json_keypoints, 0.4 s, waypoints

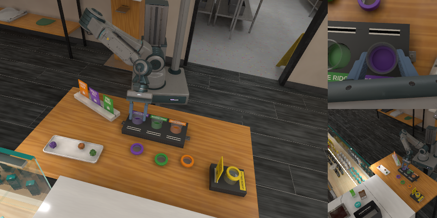R 467 -83 46, 57 -7 -82, -13 -99 0, 51. Camera 1151 -70 748, -72 11 -68, 5 99 10
{"arm": {"points": [398.8, -73.8, 145.0, 471.5, -47.3, 46.6, 462.0, -117.9, 46.3]}}

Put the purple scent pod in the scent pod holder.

{"arm": {"points": [398.9, -74.0, 145.0, 472.6, -38.9, 46.6, 460.8, -126.3, 46.2]}}
